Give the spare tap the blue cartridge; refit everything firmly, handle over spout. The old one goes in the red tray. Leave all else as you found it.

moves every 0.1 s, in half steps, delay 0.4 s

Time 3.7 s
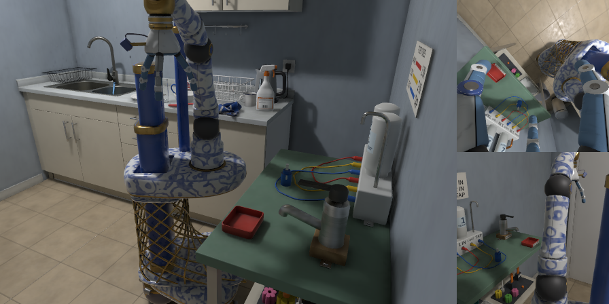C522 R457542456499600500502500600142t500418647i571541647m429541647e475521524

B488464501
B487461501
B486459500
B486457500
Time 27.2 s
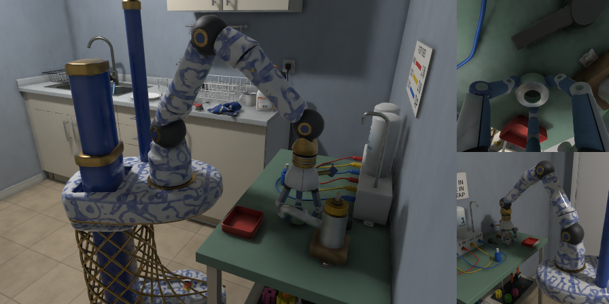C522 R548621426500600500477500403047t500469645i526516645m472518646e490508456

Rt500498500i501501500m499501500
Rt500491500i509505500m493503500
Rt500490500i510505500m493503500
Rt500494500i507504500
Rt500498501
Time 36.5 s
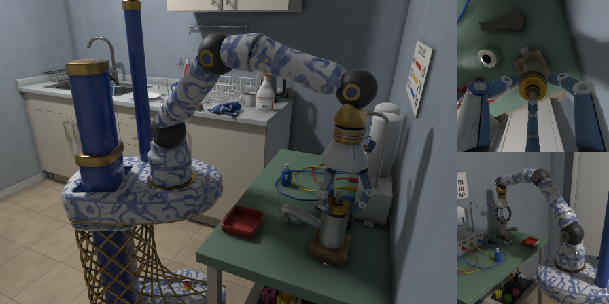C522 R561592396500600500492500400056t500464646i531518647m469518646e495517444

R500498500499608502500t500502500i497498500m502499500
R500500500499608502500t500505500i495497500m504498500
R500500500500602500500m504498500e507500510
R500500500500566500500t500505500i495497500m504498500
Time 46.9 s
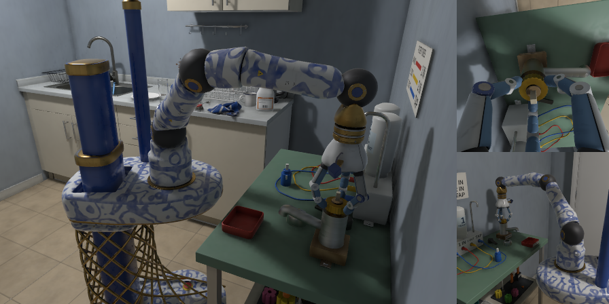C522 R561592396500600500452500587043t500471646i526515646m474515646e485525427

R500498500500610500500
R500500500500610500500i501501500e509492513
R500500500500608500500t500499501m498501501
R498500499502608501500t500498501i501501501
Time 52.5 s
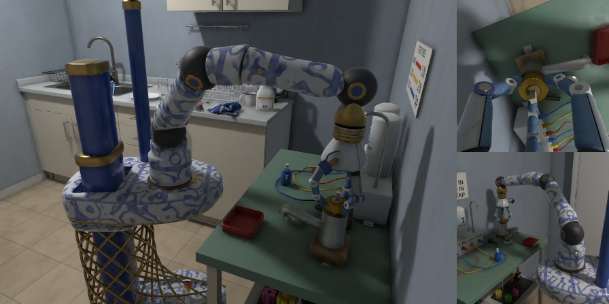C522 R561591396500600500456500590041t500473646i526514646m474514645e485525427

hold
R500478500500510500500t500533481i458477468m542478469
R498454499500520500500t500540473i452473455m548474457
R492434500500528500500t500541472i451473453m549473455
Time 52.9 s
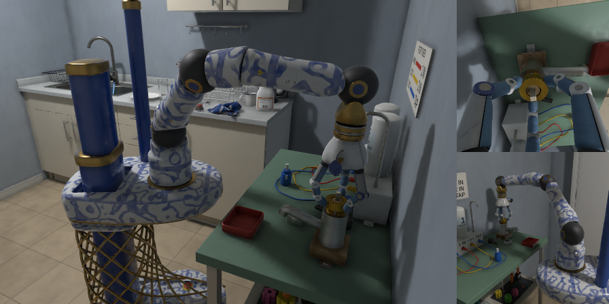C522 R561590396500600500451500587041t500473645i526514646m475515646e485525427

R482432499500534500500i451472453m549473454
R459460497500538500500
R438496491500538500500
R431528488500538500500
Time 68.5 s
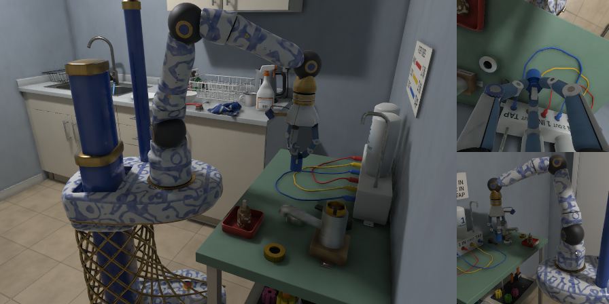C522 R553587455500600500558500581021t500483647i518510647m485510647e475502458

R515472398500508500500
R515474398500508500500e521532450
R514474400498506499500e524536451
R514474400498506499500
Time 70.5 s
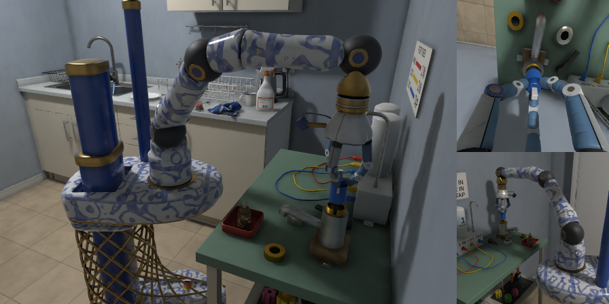C522 R560578396502600500572498569021t500483647i518510647m485510647e487520433

hold
hold
hold
R500508500
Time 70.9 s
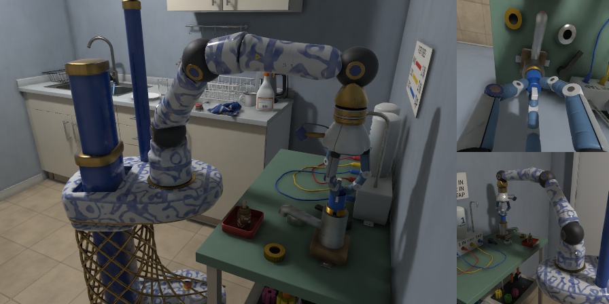C522 R560583396502600501572498569021t500483647i518510647m485510647e486520433

R500518500
R500524500
R500524500
R500532500
R500534500
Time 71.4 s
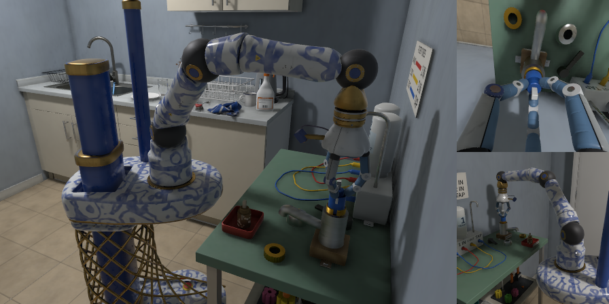C522 R560585396502600501572498569021t500483647i518510647m485510647e486520432

R500538500499500502500
R500538500
R500528500
hold
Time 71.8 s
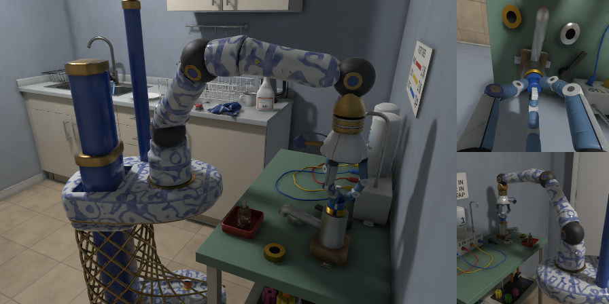C522 R560588396503600500572498569021t500483647i518510647m485510647e486520432

hold
R501510498501500504500t500519490i475486484m523485484
R501500498500500506500t500507495i487493492m511492492
R500498500t500492499i502501498m496501498
R498492499t500495500i500501499m498500500
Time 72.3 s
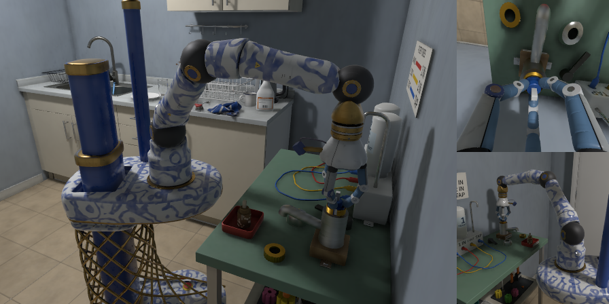C522 R561590396503600500572498569020t500484646i517510647m484510647e486521432

R498466499t500490501i505504500m492504501
R494444498500498500500t500488501i511507501m489506501e497494503
R470442496500496500500t500485501i515508501m486508501
R442460492499496502500t500487500i513507500m488507500
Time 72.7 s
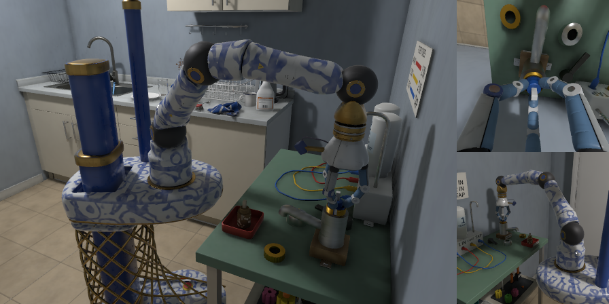C522 R561590396500600500572499569023t500481645i518510646m483510645e487521432

R424506491499496502500i508504500m492505500
R419552491500496500500
R417576491500496500500
R419582491502496501500
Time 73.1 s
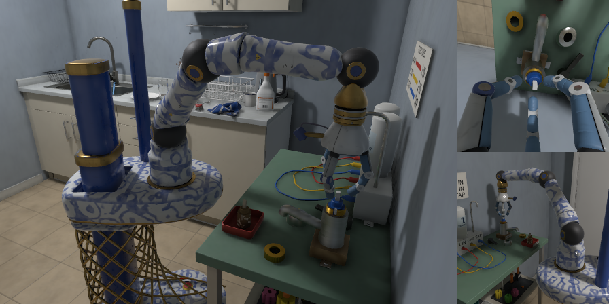C522 R556580395501600500571500570051t500466647i529517647m472516647e482517434

R429586492502496501500
R440590491500496500500e469504485
R460580495499496502500e481512480
R480564498499496502500
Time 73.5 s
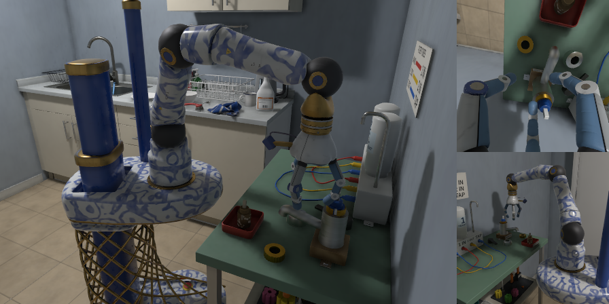C522 R539591394500600500569500572063t500460646i534520647m466520647e469511435

R492538500500498500500
hold
hold
hold
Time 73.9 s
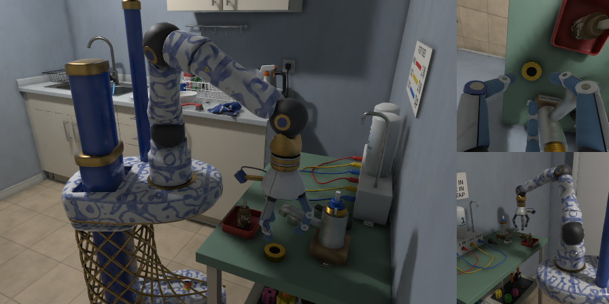C522 R528609393500600500567500575064t500460646i535520647m466520647e465513432

R500518500
R501536498t500502500i498499500m502498500
R501544498t500505500i496498500m504497500
R500536500i496498500
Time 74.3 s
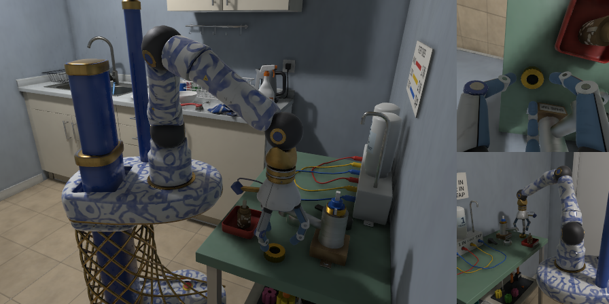C522 R527612393500600500566500575064t500460646i535520647m466520647e465514432

R500522500t500505500i496498500m504498500
R500508500t500504500i496498500m504498500
Rt500504500i496498500m504498500
Rt500504500i496498500m504498500
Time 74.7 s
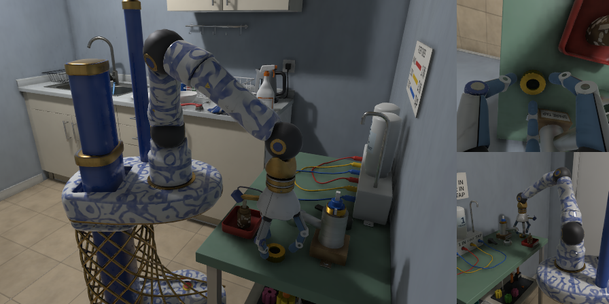C522 R527619392500600500566500575058t500464646i532518647m468518647e466516429

Rt500504500i496498500m504498500
Rt500499500i499499500m501500500
Rt500517494i478487490m522487490
Rt500534482i460477471m541476471
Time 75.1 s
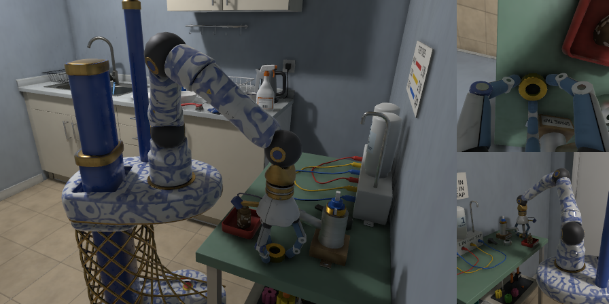C522 R527621392500600500566500575047t500469646i527516647m472516647e467517428

Rt500545469i451472452m550471451
Rm549472452
R500496500500498500500t500542471i452473454
R500484500500494500500t500541472
R500472500500488500500i452471454
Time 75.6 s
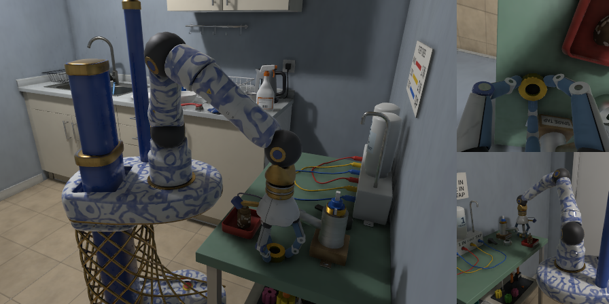C522 R527621392500600500566500575041t500472645i525514645m475514646e467517428

R500458500500478500500
R504448501500470500500
R508438502500466500500
R512432503500464500500
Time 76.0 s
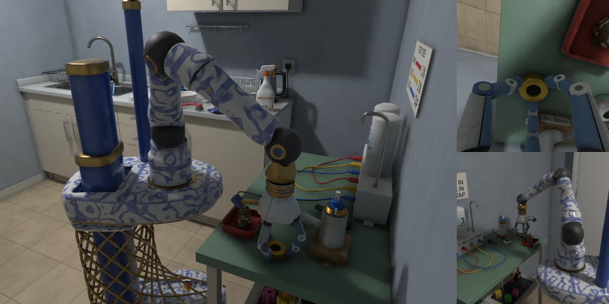C522 R527618392500600500563500578041t500473645i524515645m474515646e466516429

R518428503500464500500
R526430503500464500500e502500501
R534436504500464500500
R540440505502464501500
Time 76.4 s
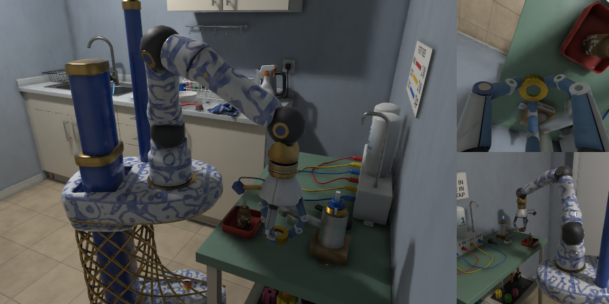C522 R529605393500600500542500591041t500473645i524515645m475515646e464513432

R548444507500464500500
R554450507500464500500
R556452508500464500500
R558454508500462500500
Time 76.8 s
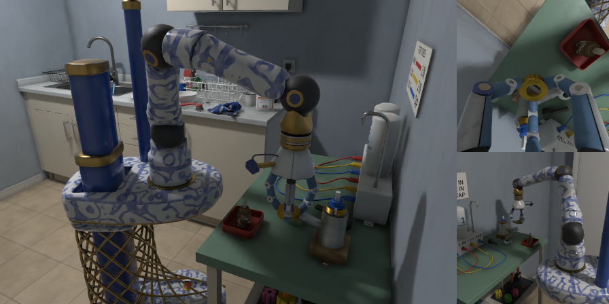C522 R536591393500600500517500599041t500473645i524515645m475515646e465513432

R560458509500464500500
R562466507500464500500
R559488506500464500500
R546510507500466500500t500540473m550472451
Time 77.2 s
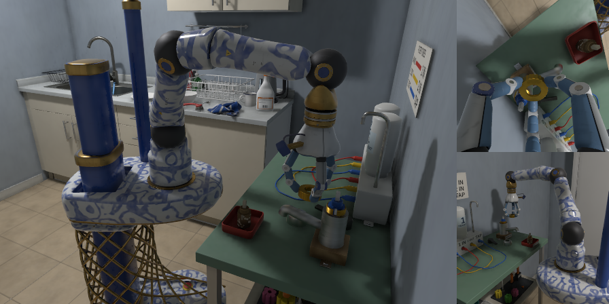C522 R548580395500600500489500599041t500473645i525515645m475515646e474517430

R526520503499468498500
R510518501499472498500
R502510501500484500500
R500504500500494500500
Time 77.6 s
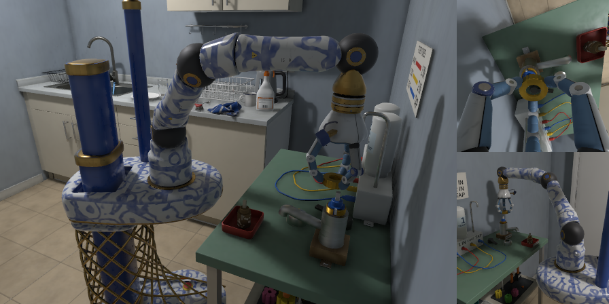C522 R559578396499600501464499593041t500473645i525515645m475515646e486524429

hold
hold
R501516498
R501536498
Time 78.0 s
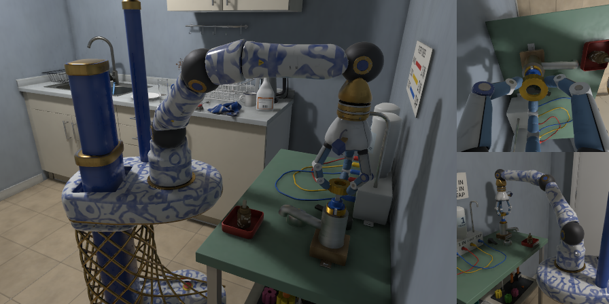C522 R561580396500600500451500587041t500473645i525515645m475515646e486525428

R501546498
R500544500e494512486
R500536500
R500524500
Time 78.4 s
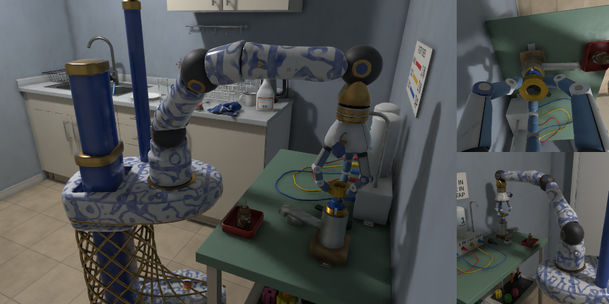C522 R561584396500600500451500587041t500473645i525515645m475515646e486525427

R500512500
hold
Rt500540474i451473454
hold
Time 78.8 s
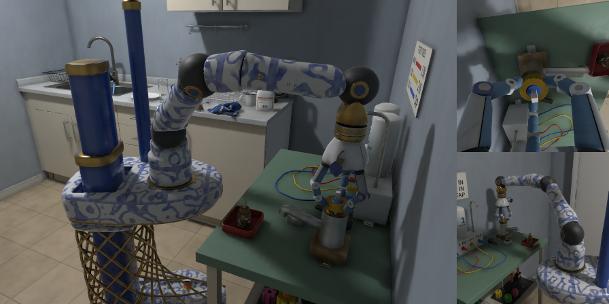C522 R561592396500600500451500587041t500473644i525515645m475516645e485527425

R500504500500508500500t500539475i452473456m548472454
R500504500500546500500t500537477i453474459m546473457
R500504500499588502500t500536478i454475461m546473459
R500504500499610502500t500535479i454475463m545474461
R502504501500614500500t500535480i455476464m544474462
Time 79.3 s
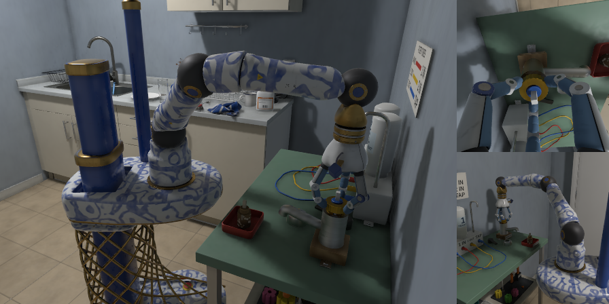C522 R561592396501600500453500588041t500473645i525515645m475516645e484527425

R502504499500616500500e509490513
R502504499500614500500
R502504499502614501500
R502504499501616502500t500534481i454477465m543474464
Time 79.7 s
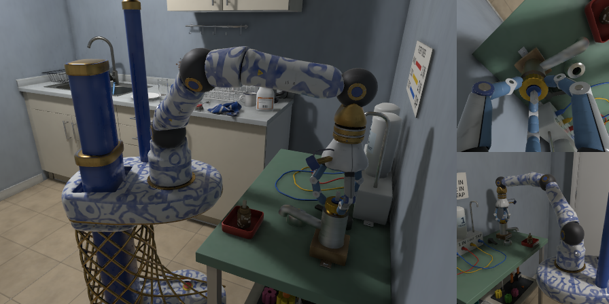C522 R561592396501600500523500597041t500473645i526515645m476516645e486524429

R504504499499614502500
R504504499500614500500
R504504499500614500500e508494515
R504504499500614500500
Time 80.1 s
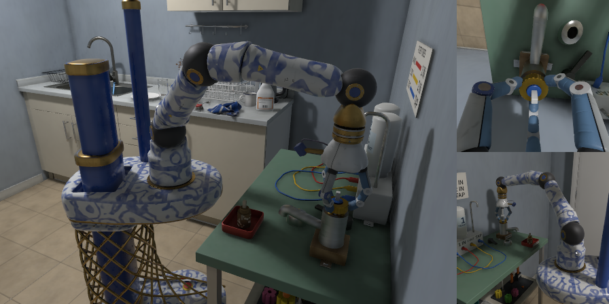C522 R560592396500600501588500548041t500473645i526514645m476516645e488522432

R504504499500616500500i455479466m542474465
R503504497500616500500
R503504497500614500500
R503504497502614501500m542476466
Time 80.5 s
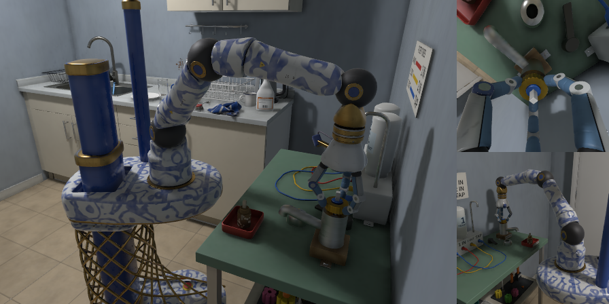C522 R561592396500600500595500468041t500472645i526514645m476515645e490520436

R503504497502614501500i456479467e512500510
R503504497500614500500t500534481
R503504497500616500500
R503504497500616500500
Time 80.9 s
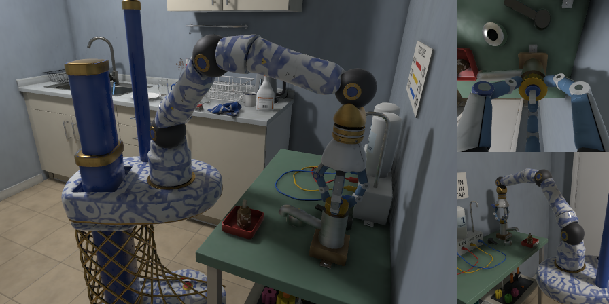C522 R561592397500600500540500408041t500472645i525514645m475514645e493518440

R503504497500614500500
R501504496500614500500t500535481m544476465
R501504496502616501500e510502509
R501504498502616501500
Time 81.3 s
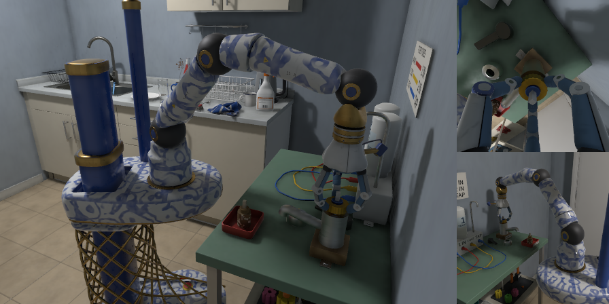C522 R561592396500600500459500409041t500472645i524515645m474514645e495517443

R501504498500614500500
R501504498499606502500
R501504498500568500500
R501504498500526500500
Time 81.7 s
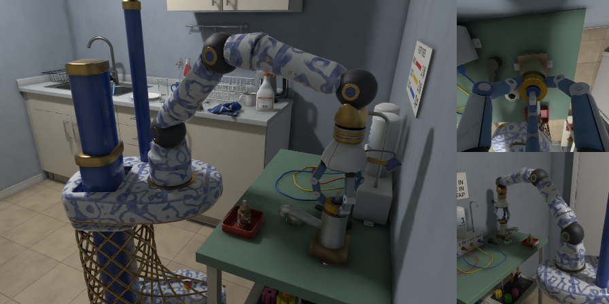C522 R561592396500600500405500469041t500472645i524515645m474514645e497517446

Rt500533482i458477468m544477466
hold
Rt500526488i466482479m536481478
R500502500t500509497i487493495m514493495
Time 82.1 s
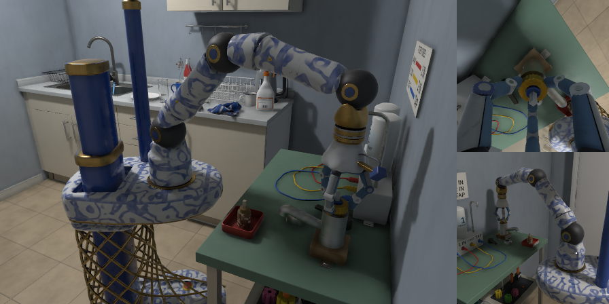C522 R561592396500600500402500519041t500473645i524515645m474514645e499517448

R499500502t500499500i500500501m500500501
R499500502t500499500i501501500m499500500
R499500502500492500500t500499500i501501500m499500500
R499500502500454500500t500499499i501501499m499501499
R499500502500412500500t500498500i502501500m498502500
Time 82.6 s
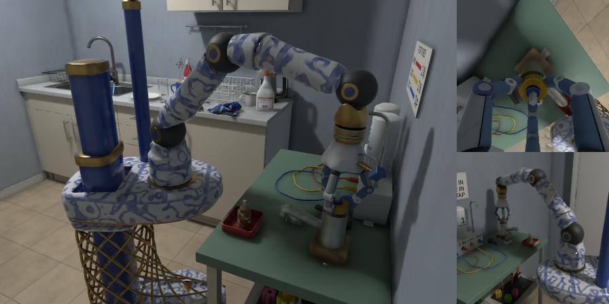C522 R561592396500600500402500519044t500471646i525516646m473515646e499517449

R500498500501392498500e485498481
R500498500501388498500t500499500m499501500
R500500500501386498500
R500500500500386500500t500498500i502501500
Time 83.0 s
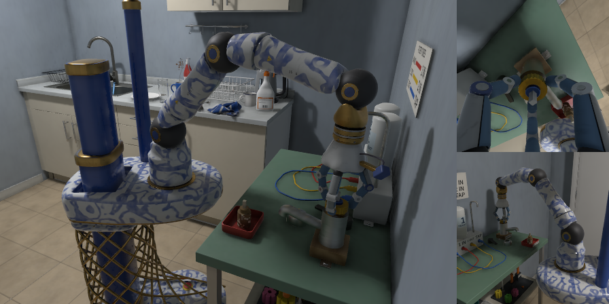C522 R561592396500600500401500487049t500468645i527517646m471516646e498517448

R500500500498388499500t500498501m499501501
R500500500501388498500t500498501i502500501e485504481
R500500500500386500500i502500501
R499500498500386500500t500499500
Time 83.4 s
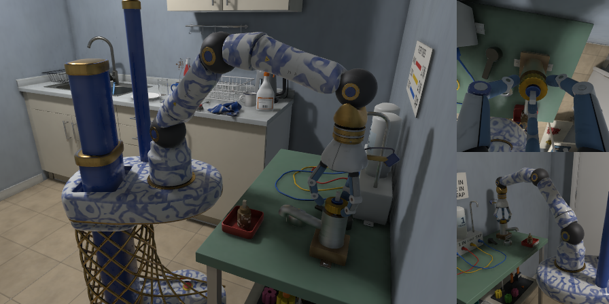C522 R561592397500600500443500418051t500467646i528518646m470517646e495517444

R500498500500388500500
R499498502500388500500
R500500500500388500500e487506480
R500500500500388500500
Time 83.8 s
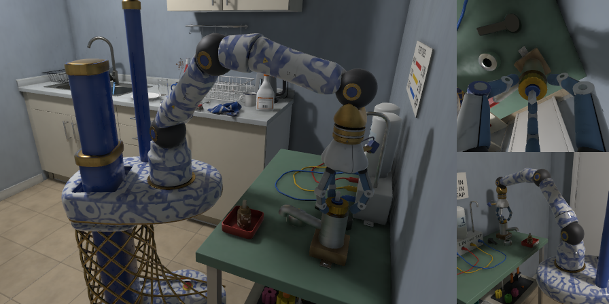C522 R561592396500600500523500403055t500465646i531518647m469518647e493518441

R500500500500386500500
R500500500500386500500
R500500500500388500500
R500500500500388500500e488512478
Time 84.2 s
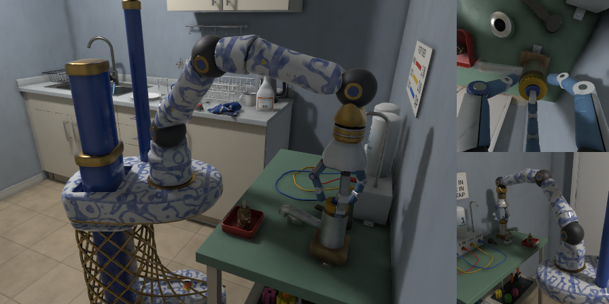C522 R561592396500600500587500451056t500464646i531518647m469518647e490519437

R499500502502386501500
R500500500502388501500
R500500500500388500500
R500500500500386500500
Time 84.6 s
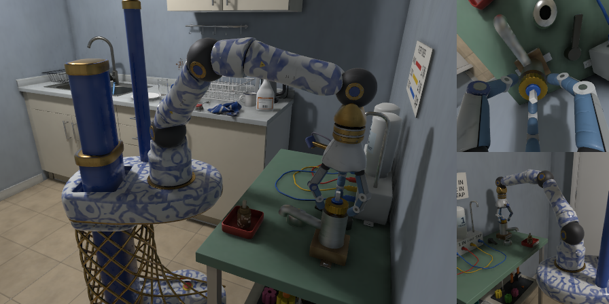C522 R561592396500600500595500532056t500464646i531518647m469518647e488521433

R500500500500386500500
R500500500501388498500t500502500i497498500m503499500e490516478
R500498500501388498500t500504500i495497500m505498500
R498500499500396500500t500504500m505497500
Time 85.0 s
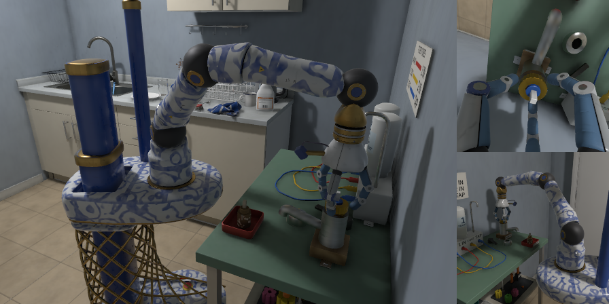C522 R561592397500600500541500591056t500464646i531518647m469518647e486523429

R500500500500434500500t500504500i495497500m505497500
R500500500500482500500t500504500i499500500m501500500
R500500500500542500500t500501500i498499499m502499499
R500500500500588500500t500517494i477486489m524487489
